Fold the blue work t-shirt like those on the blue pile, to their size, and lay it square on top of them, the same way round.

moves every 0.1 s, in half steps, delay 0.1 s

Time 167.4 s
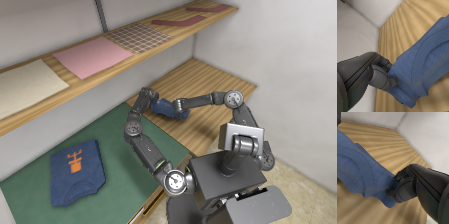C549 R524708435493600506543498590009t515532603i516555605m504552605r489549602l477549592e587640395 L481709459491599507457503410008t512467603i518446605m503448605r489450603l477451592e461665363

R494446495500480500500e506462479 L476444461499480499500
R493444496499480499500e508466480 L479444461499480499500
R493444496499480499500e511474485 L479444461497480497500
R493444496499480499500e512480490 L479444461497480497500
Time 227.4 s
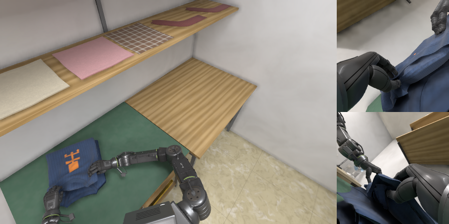C549 R399724332419542460462409481005t513531603i517549605m504548605r490545602l476545592e514710354 L365726312474572565526570433011t513473604i518450605m503449605r489450602l477449592e378685198

L503500497i500506500m500505500r500506500l500506500
Lt499496501i500506500m500505500r500506500
Lt499496500i500507499m500506500r500506499l500505500
Lt499494500i500507498m500506500
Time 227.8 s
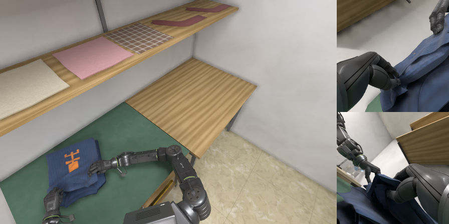C549 R399724332419542460462409481005t513531603i517549605m504548605r490545602l476545592e514710354 L365726311474572565526570433003t513471605i518455606m503454606r489457603l476456592e378685197

Lt500492499m500506499
Lt500491499m500505499
Lt501492498i499503499
Lt501488496i499505498m501506497
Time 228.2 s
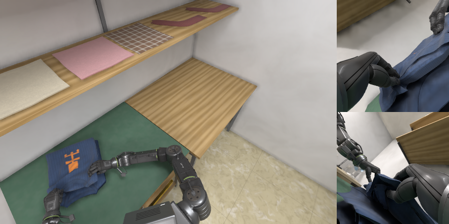C549 R399724332419542460462409481005t513531603i517549605m504548605r490545602l476545592e514710354 L365726311474572565526570433000t513468606i518460605m503458607r489461602l476460592e378685197

Lt501483494i499507497m501508496
Lt501482493i499508496
hold
hold
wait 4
